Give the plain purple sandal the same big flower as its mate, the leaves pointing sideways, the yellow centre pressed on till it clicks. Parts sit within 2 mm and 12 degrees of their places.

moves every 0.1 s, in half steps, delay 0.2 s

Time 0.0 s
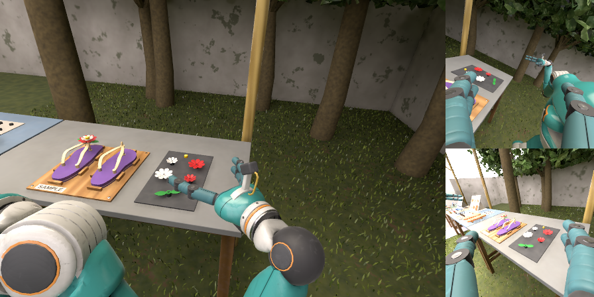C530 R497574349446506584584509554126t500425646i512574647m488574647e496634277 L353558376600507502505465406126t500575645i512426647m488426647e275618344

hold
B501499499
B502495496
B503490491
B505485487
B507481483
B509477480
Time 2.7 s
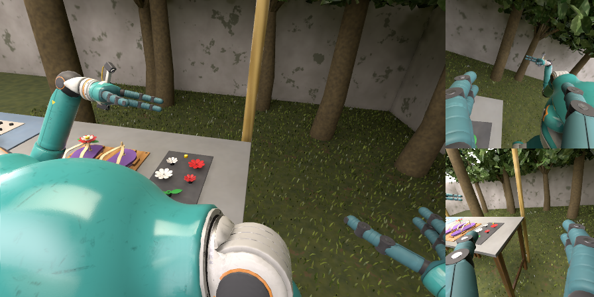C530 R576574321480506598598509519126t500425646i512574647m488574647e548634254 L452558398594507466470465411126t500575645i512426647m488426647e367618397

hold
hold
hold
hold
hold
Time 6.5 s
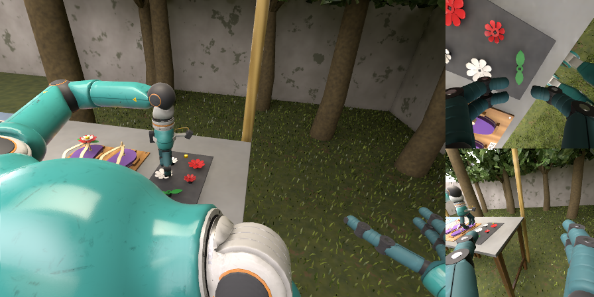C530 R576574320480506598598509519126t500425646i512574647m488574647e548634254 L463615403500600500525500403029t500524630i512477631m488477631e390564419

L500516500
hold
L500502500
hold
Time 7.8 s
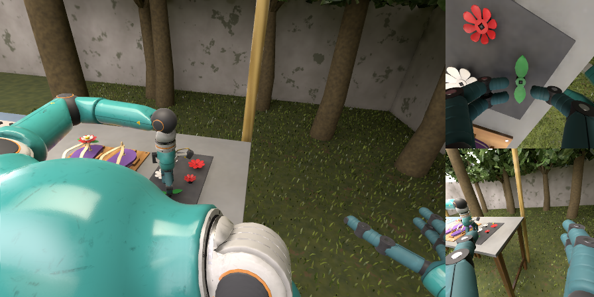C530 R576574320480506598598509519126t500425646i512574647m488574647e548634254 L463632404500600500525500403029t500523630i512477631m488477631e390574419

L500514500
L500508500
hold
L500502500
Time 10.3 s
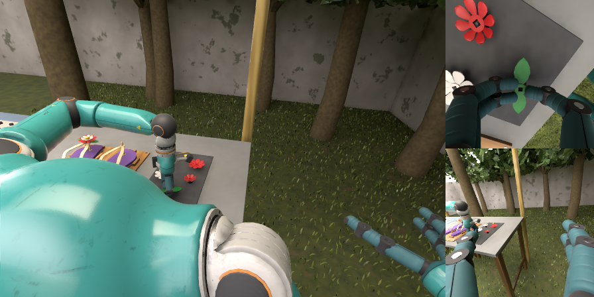C530 R576574320480506598598509519126t500425646i512574647m488574647e548634254 L463633404500600500526500403008t500516630i512490631m488490631e390574419

L500478500
L500484500
hold
L500498500
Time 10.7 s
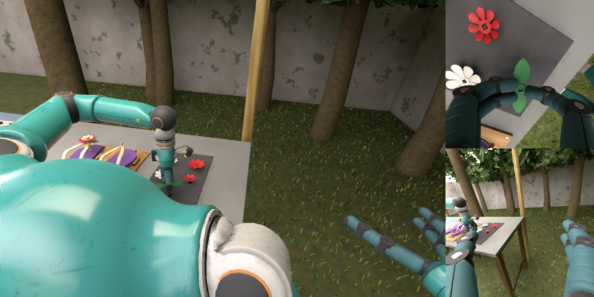C530 R576574320480506598598509519126t500425646i512574647m488574647e548634254 L463628404500600500526500403008t500516630i512490631m488490631e389571419

hold
hold
L497484503501500499500
L491468508504502496500
L477458522513504491500
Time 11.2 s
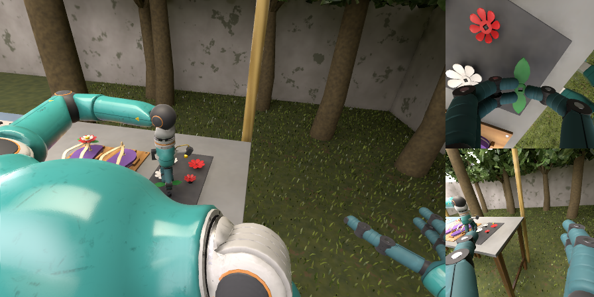C530 R576574320480506598598509519126t500425646i512574647m488574647e548634254 L463626404500600500526500403008t500516630i512490631m488490631e389570419

L459454538522506485500
L440454556527510485500
L427460571530514488500
L421468579527516497500
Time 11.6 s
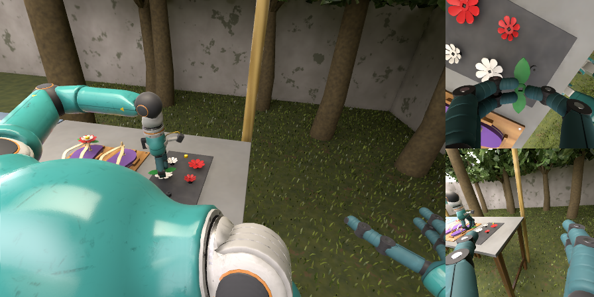C530 R576574320480506598598509519126t500425646i512574647m488574647e548634254 L454617413510598515522512403008t500516630i512490631m488490631e375564415

L419476580520516504500e421474453
L419484583512516510500e434478458
L419488586509516513500e449486463
L419492586502516514500e462490470
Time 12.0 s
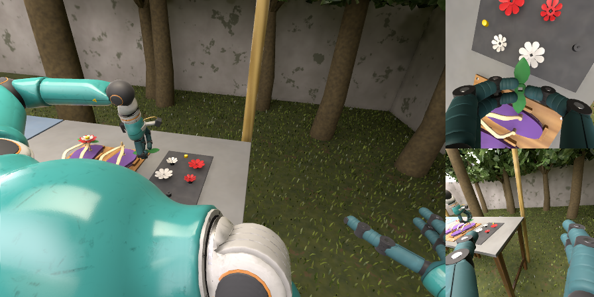C530 R576574320480506598598509519126t500425646i512574647m488574647e548634254 L437611431512595528509527404008t500516630i512490631m488490631e356559405

L419496583494516514500
L422502586481514515500
L426508582467514514500
L444512566464512509500t500497499i500503498m500504498
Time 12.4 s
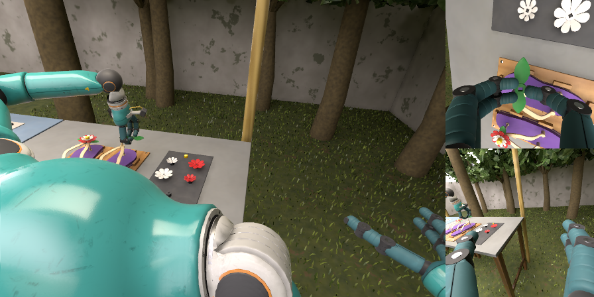C530 R576574320480506598598509519126t500425646i512574647m488574647e548634254 L419610450505597522496522403008t500516630i512490631m488490631e351558401

L459514547470508506500
L472514531479504503500
L481514520486502502500
L490514512493500501500
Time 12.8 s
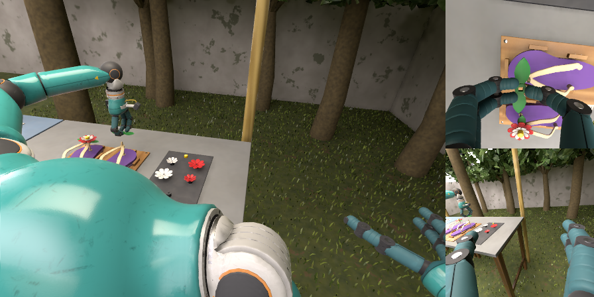C530 R576574320481506598598509519126t500425646i512574647m488574647e548634254 L409613461501600498489498401008t500516630i512491631m488490631e358561407

L495512507
hold
L500502500
hold
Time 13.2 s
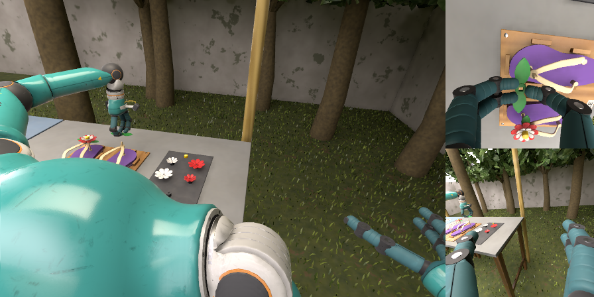C530 R576574320480506598598509519126t500425646i512574647m488574647e548634254 L407615463500600495489495401008t500516630i512491630m488491631e360563408

hold
L503502492496500501500
L506502480490502504500
L509508475487502504500
L509514475486502502500
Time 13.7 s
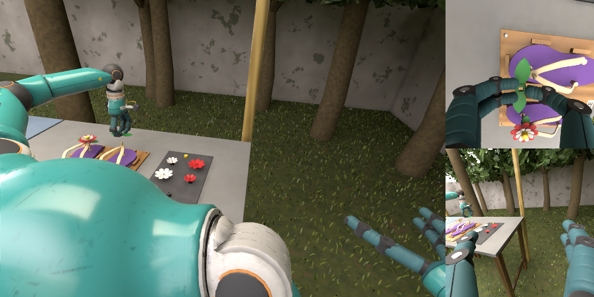C530 R576574320480506598598509519126t500425646i512574647m488574647e548634254 L408616461499600492488492401008t500516630i512491630m488491631e360563409

L506516480489502502500
L505512487493500501500
L503506494
L501502499
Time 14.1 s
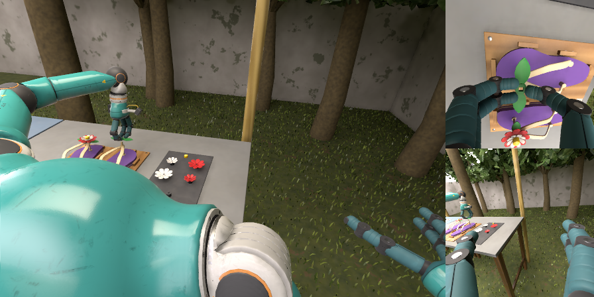C530 R576574320480506598598509519126t500425646i512574647m488574647e548634254 L410618456497599484487483402008t500516630i512491630m488491631e362564410

hold
hold
L497500500
L494500500
L496502501
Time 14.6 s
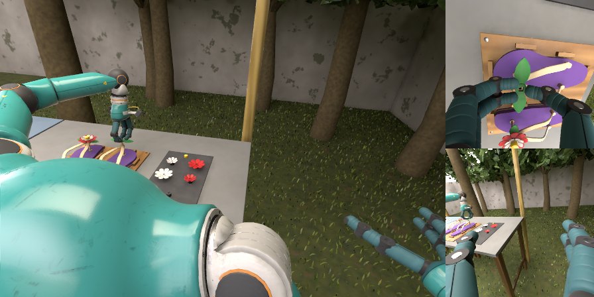C530 R576574320480506598598509519126t500425646i512574647m488574647e548634254 L410619456497598483488483402008t500516630i512491630m488491631e362564410

L499504501
L500506500
L500508500
L500510500
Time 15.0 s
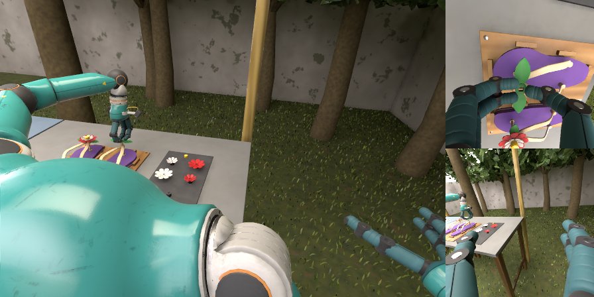C530 R576574320480506598598509519126t500425646i512574647m488574647e548634254 L409620456497598483488483402008t500516630i512491630m488491631e361565409

L500512500
L500512500
L500512500
L500512500
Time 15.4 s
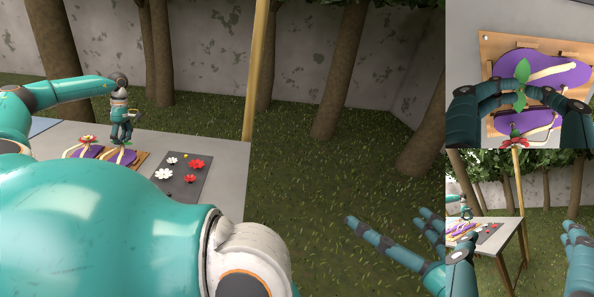C530 R576574320480506598598509519126t500425646i512574647m488574647e548634254 L409622456497598483488483402008t500516630i512491630m488491631e361566409

L500508500
hold
L500500500
hold
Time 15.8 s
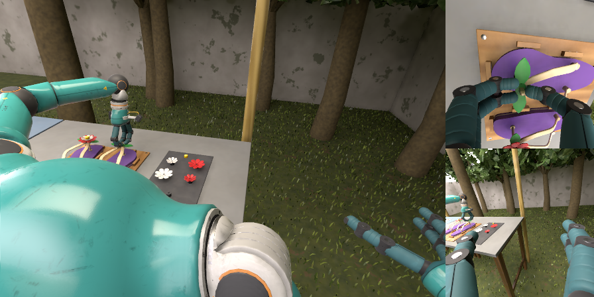C530 R576574320480506598598509519126t500425646i512574647m488574647e548634254 L409624456497598483488483402008t500516630i512491630m488491631e361566409

hold
L500498500t500498499i500501500m500502499
Lt500501500i500501500m500501500
L500496500t500502500i500498500m500498500
L500494500t500503500i500497500m500497500
L500486500t500504500i500495500m500495500
L503478500503500500500t500508500i500489500m500489500
L513472496513500499500t500514499i500484500m500484500
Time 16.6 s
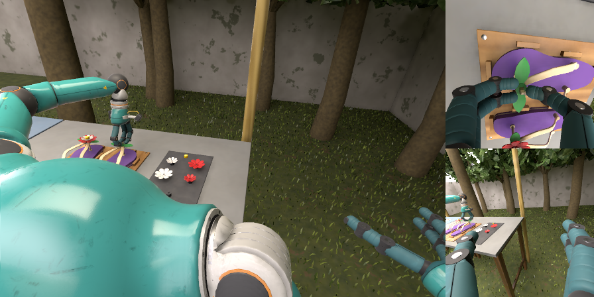C530 R576574320480506598598509519126t500425646i512574647m488574647e548634254 L409623456497598483488483402011t500518630i512490631m488489631e361566409

L527470494526498498500t500516504i500479503m500480503
L546474490538494494500t500511503i500485504e475474482
L564482487547490489500i500491503
L583488483546486485500
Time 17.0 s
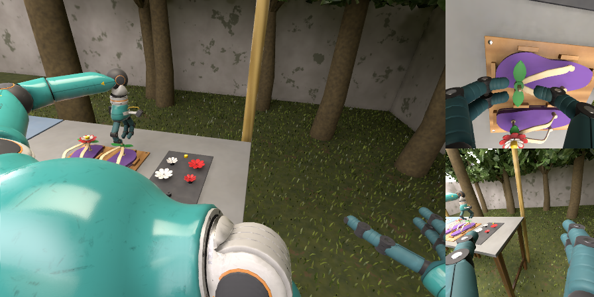C530 R576574320480506598598509519126t500425646i512574647m488574647e548634254 L413617455499600497489497401045t500533632i512471632m488471633e357562407

L601492483540482482500
L617496482523480481500
L625500485506480480500
L628506485496480481500
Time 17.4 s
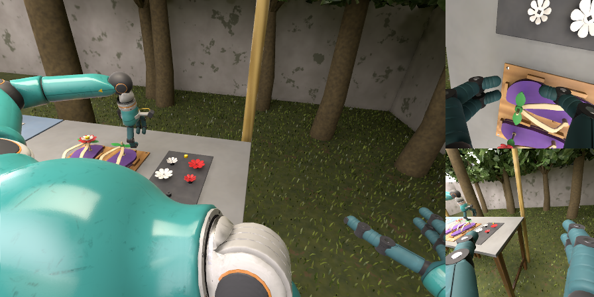C530 R576574320480506598598509519126t500425646i512574647m488574647e548634254 L433614452509595529502529404053t500536633i512466634m488466634e361562409

L625514485488480487500
L624522486476480498500e629516539
L618528489466482507500e647512530
L597534492464488514500
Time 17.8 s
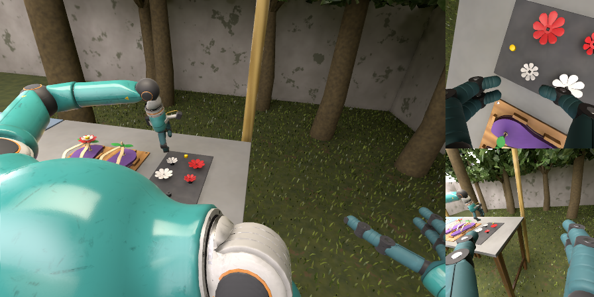C530 R576574320481506598598509519126t500425646i512574647m488574647e548634254 L461616449514596526520523405053t500536633i512466634m488466634e384567418

L568538494470494517500
L540536496481496512500
L523532498491498505500
L510526499
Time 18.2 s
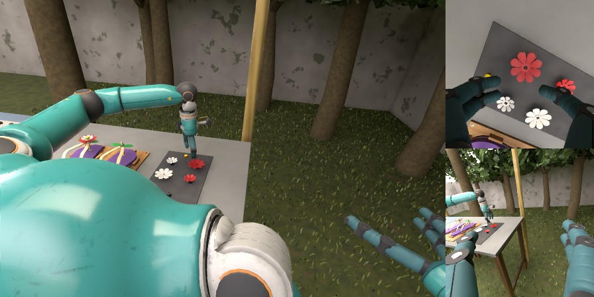C530 R576574320481506598598509519126t500425646i512574647m488574647e548634254 L479623446503600504526503404053t500536633i512466634m488466634e406569420

L503516500
L500508500
L500502500500500500500
hold
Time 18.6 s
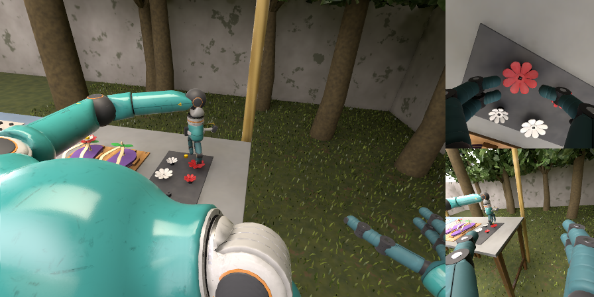C530 R576574320480506598598509519126t500425646i512574647m488574647e548634254 L482628446500600500527500404053t500536633i512466634m488466634e412572419

hold
L501508501
L501516501
L503520500
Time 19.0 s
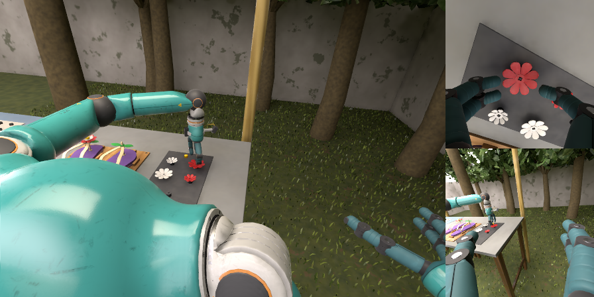C530 R576574320480506598598509519126t500425646i512574647m488574647e548634254 L482629446500600500527500404053t500536633i512466634m488466634e412573419

L503518500501502501500
L500518500
L500514500
L500510500
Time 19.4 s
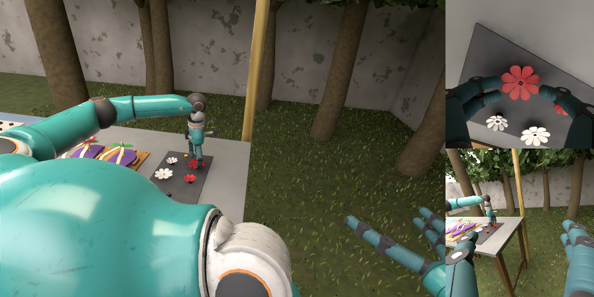C530 R576574320480506598598509519126t500425646i512574647m488574647e548634254 L483633446500600500526500403053t500536633i512466634m488466634e413574419

L500506500
hold
L500502500
hold
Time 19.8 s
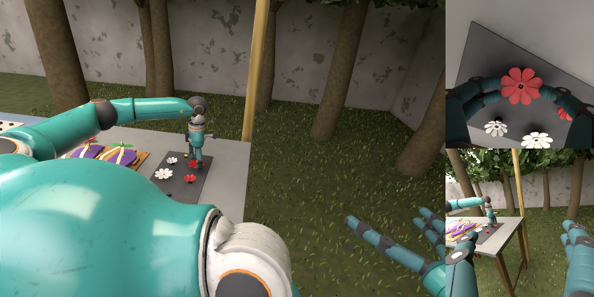C530 R576574320480506598598509519126t500425646i512574647m488574647e548634254 L483635446500600500526500403053t500536633i512466634m488466634e413575419

Lt500499500
Lt500499499m500504497
Lt500498499m500501500
Lt500496498i500503499m500502500
